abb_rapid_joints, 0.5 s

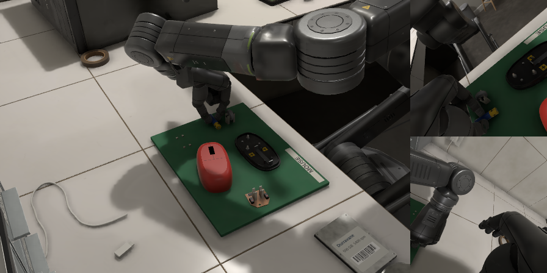R joints 119 16 -84 113 -105 98 -85, 436 20 1000, 0 0 -100, 100 0 0, 96, tips 15 -12 123, 21 106 124, 4 106 125, -13 107 122, -28 104 102. L joints 91 22 -92 67 116 -105 -123, 482 127 783, -1 0 -100, 99 16 -1, 0, tips 15 -37 124, 16 -57 125, 6 -44 70, -10 -40 62, -21 -39 56. Torso joints 188. Camera 681 812 1339, -19 -74 -65, -96 29 -4
T_ROB_R: MoveAbsJ [118.8,16.4,-83.7,112.8,-104.6,97.5,-85.5], vmax, fine, tool0;
T_ROB_R: g_MoveTo 96.0;
T_ROB_R: Set_thumb [14.9,-12.0,123.1];
T_ROB_R: Set_index [21.1,105.6,124.2];
T_ROB_R: Set_middle [3.9,106.3,125.3];
T_ROB_R: Set_ring [-12.6,106.7,121.6];
T_ROB_R: Set_little [-28.2,104.3,102.2];
T_ROB_L: MoveAbsJ [91.1,22.1,-91.8,67.3,115.8,-104.5,-123.5], vmax, fine, tool0;
T_ROB_L: g_MoveTo 0.0;
T_ROB_L: Set_thumb [15.0,-37.4,123.7];
T_ROB_L: Set_index [15.9,-57.1,125.5];
T_ROB_L: Set_middle [6.5,-43.9,69.8];
T_ROB_L: Set_ring [-9.8,-40.3,61.9];
T_ROB_L: Set_little [-20.8,-39.2,55.5];
Set_torso [188.4];

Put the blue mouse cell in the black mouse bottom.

T_ROB_R: MoveAbsJ [118.9,16.4,-83.6,112.9,-104.6,97.6,-85.4], vmax, fine, tool0;
T_ROB_L: MoveAbsJ [93.5,23.2,-89.7,69.3,117.3,-106.6,-120.7], vmax, fine, tool0;
T_ROB_L: Set_thumb [16.0,-43.4,122.7];
T_ROB_L: Set_index [17.0,-49.4,123.0];
T_ROB_L: Set_middle [6.5,-44.0,65.0];
T_ROB_L: Set_ring [-9.7,-41.2,58.2];
T_ROB_L: Set_little [-21.1,-40.5,52.2];
